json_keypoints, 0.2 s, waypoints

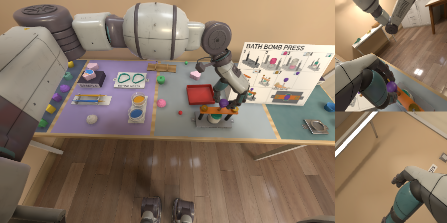R 527 -435 655, 63 78 5, 76 -62 20, 119, tips 21 -14 152, 30 130 154, 6 130 155. L 514 -202 168, -2 -2 -100, 38 93 -2, 28, tips 21 -36 152, 33 -84 154, 8 -85 154. Base. Head 4 59. Camera 191 6 590, 52 4 -85, 8 -100 0
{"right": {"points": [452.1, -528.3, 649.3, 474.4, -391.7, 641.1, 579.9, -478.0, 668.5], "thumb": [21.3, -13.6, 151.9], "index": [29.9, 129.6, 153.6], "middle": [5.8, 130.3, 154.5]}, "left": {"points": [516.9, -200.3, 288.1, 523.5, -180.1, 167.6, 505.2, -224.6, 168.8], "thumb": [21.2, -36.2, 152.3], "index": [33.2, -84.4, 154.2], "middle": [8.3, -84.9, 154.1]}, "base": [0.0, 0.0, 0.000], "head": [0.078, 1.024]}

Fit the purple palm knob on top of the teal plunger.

{"right": {"points": [452.8, -528.4, 647.9, 475.2, -391.8, 639.7, 580.7, -478.2, 666.8], "thumb": [21.2, -13.5, 151.9]}, "left": {"points": [517.0, -200.5, 270.1, 520.8, -186.8, 149.8, 508.0, -218.0, 150.6], "thumb": [23.1, -64.0, 142.4], "index": [31.4, -70.0, 150.4], "middle": [8.0, -70.5, 149.0]}, "base": [-0.1, 0.0, 0.000]}
